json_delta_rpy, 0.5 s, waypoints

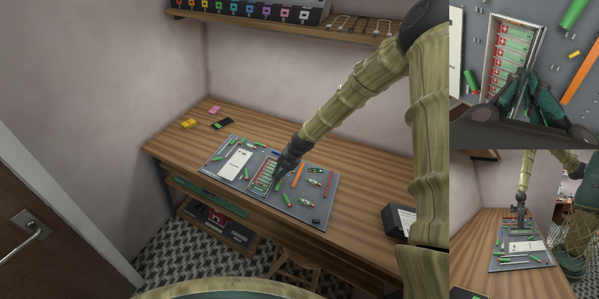R 741 -299 48, 15 20 -97, -55 -80 -25, 12. Base. Camera 129 -6 797, 72 -5 -69, -7 -100 0

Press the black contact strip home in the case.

{"arm": {"position": {"x": 0.3, "y": 0.6, "z": -1.3}, "rotation": {"roll": -0.6, "pitch": 0.6, "yaw": 0.0}}}
